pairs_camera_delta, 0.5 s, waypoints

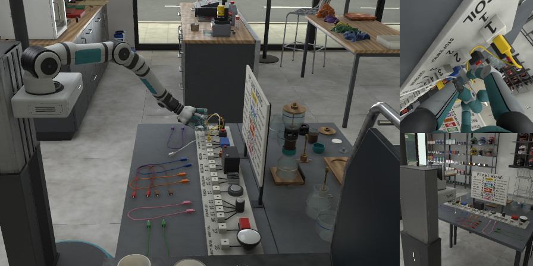R 27 -31 2243, 82 56 13, 55 -70 -45, 38, tips 0 28 100, 12 -2 143, 16 21 108, -16 21 108, -12 -2 142. Base. Camera 1022, 2 -90 -44

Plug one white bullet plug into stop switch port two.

position x=+5 y=-6 z=+8 grip=+1 index index_x=-12 index_y=+1 index_z=-8 middle middle_x=+0 middle_y=+0 middle_z=+0 ring ring_x=+0 ring_y=+0 ring_z=+0 little little_x=+11 little_y=+1 little_z=-7 | base forward=+0 left=+0 turn_left=+0.0
